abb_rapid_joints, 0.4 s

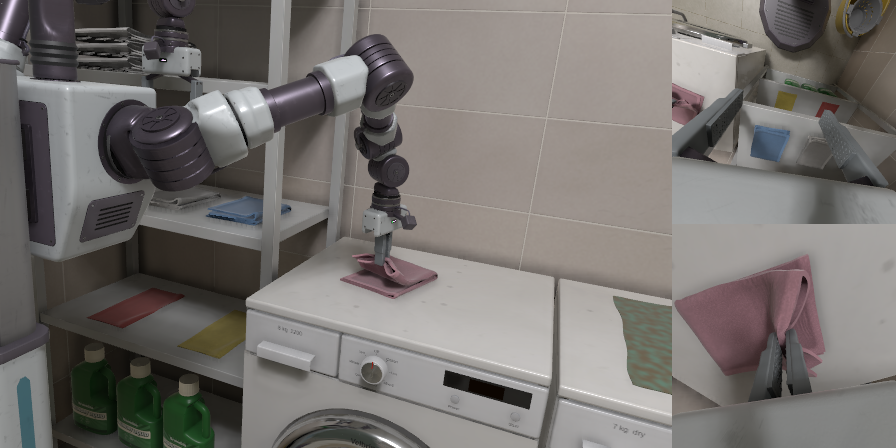R joints -56 140 24 89 -45 23 63, 546 -411 49, 6 -2 -100, -95 31 -7, 8. L joints 155 10 -100 114 -57 58 -154, 310 -11 349, 0 0 -100, 0 100 0, 104. Torso joints 684. Camera -540 -722 445, 90 36 -26, 39 -92 8
T_ROB_R: MoveAbsJ [-56.1,140.0,23.7,88.6,-45.4,22.7,62.8], vmax, fine, tool0;
T_ROB_R: g_MoveTo 7.8;
T_ROB_L: MoveAbsJ [155.1,9.8,-99.8,113.6,-57.2,58.2,-153.6], vmax, fine, tool0;
T_ROB_L: g_MoveTo 104.0;
Set_torso [684.3];

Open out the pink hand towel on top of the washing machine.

T_ROB_R: MoveAbsJ [-48.5,140.8,23.3,88.7,-47.8,22.9,62.1], vmax, fine, tool0;
T_ROB_R: g_MoveTo 4.7;
T_ROB_L: MoveAbsJ [155.1,9.8,-99.9,113.6,-57.3,58.2,-153.7], vmax, fine, tool0;
